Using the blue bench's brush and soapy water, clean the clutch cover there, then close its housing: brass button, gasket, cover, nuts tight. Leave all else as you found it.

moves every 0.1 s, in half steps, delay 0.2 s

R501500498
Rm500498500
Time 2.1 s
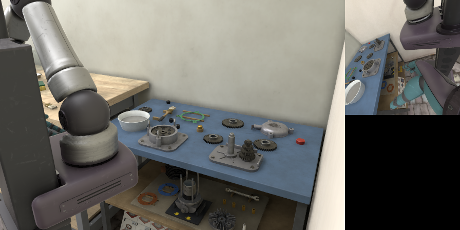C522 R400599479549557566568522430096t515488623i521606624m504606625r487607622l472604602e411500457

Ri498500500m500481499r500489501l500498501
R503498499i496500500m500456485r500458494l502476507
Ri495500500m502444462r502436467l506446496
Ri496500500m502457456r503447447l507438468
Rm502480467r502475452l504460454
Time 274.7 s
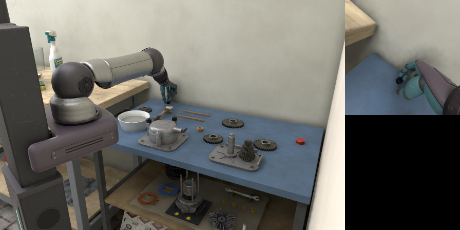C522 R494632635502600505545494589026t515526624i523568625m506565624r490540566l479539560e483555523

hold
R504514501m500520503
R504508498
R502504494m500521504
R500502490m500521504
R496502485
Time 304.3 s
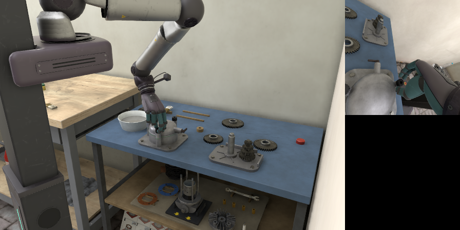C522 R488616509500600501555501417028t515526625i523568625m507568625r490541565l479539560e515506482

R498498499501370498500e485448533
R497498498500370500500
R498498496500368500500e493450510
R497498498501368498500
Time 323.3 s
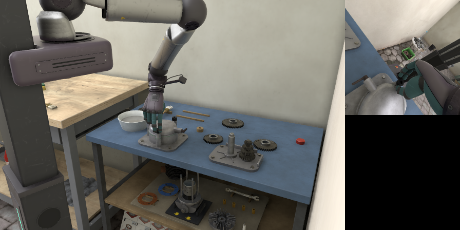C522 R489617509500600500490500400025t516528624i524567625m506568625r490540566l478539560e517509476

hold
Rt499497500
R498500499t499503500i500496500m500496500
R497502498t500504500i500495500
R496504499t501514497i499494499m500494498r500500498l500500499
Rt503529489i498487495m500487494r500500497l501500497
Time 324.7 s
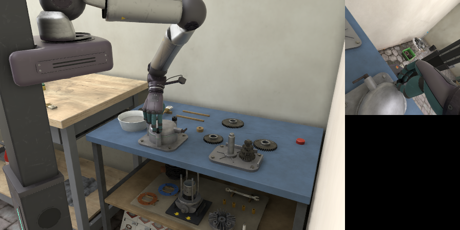C522 R489617510500600500487500401012t517535623i524560624m505563624r490540561l479540555e516509477

R498502496500542500500
R498502496502544501500
R498502496502544501500r499501499l500501499e506520458
R498502496502544501500
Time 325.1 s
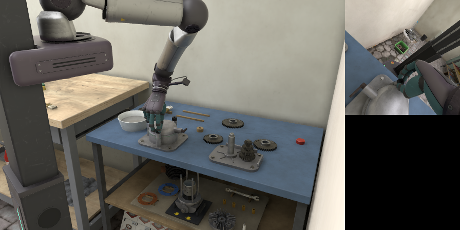C522 R489617510500600500465500406012t517535623i524560624m505563624r490541557l479540552e517511473

R498504496500544500500
R497504498500544500500r500502499l500501499
R497504498500544500500
R497504498500544500500
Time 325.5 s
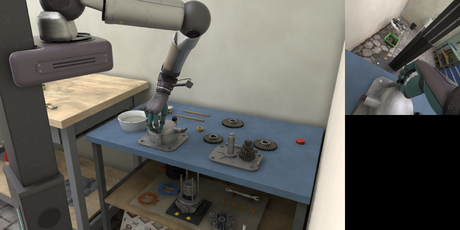C522 R489617509500600500442500418012t516535623i524560624m505563624r490541557l478541551e518513466

R497504498502544501500
R497504498502544501500
R496504499502544501500
R496502499500544500500
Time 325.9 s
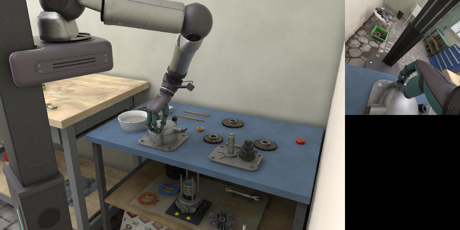C522 R489617509500600500423500436012t514535623i524559624m505563624r490543556l478542551e519515460

R496504499500544500500
R496504499500544500500
R494502501501542498500i497487494m500479490
R494502501501536498500
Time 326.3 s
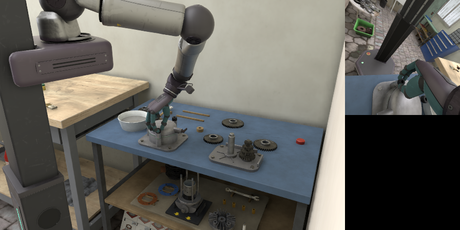C522 R489617509500600500410500457011t511535623i524558624m505564624r490543556l478542551e519516453

R494502501503528499500t511534482
R495502504502518501500
R495502504
hold
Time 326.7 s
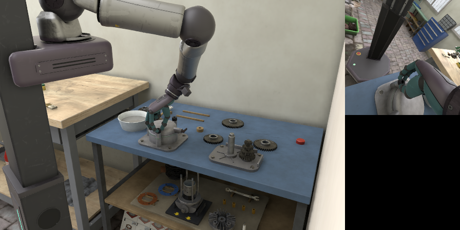C522 R489617508500600500403500475011t509535622i523557623m504565624r490543556l478542551e519516446

Rt512535482m501478490
hold
hold
R495502504501512498500
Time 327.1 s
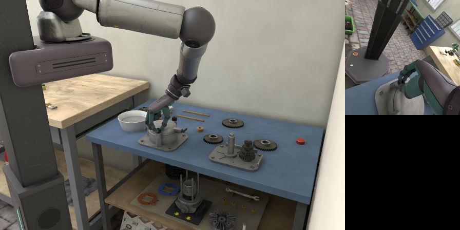C522 R489617508500600500402500481011t510535622i523558623m505564624r490543556l478542551e519516445

R495502504501522498500
R497502505500524500500t512535481i497486494m497478489
R497504505500520500500
R497504505500518500500
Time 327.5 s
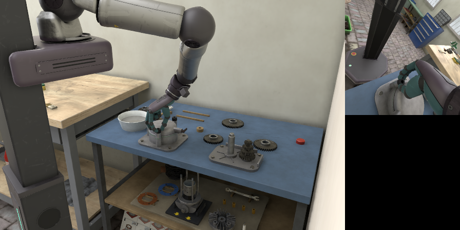C522 R489617508500600500401500486012t511535623i524558623m509565625r490543556l478542551e519516444

R498502503501518498500t514536481m493477489
hold
hold
hold
